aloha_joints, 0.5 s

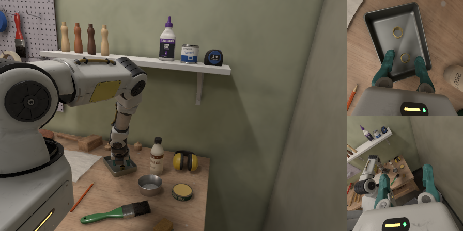R joints 73 85 138 120 137 -58 -4, 361 -57 648, 29 89 -34, 93 -34 -12, 72. L joints 66 84 -28 80 -48 -12 -91, 53 694 41, -11 49 -86, 98 22 0, 43. Torso joints 893. Camera 338 -107 552, -8 95 -31, 99 11 8
[1.145, 1.458, -0.495, 1.403, -0.838, -0.217, -1.586, 0.60, 1.272, 1.479, 2.402, 2.090, 2.384, -1.004, -0.068, 1.00, 0.893]

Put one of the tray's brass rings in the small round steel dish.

[1.125, 1.478, -0.518, 1.397, -0.806, -0.228, -1.588, 0.15, 1.272, 1.479, 2.402, 2.090, 2.384, -1.003, -0.068, 1.00, 0.893]
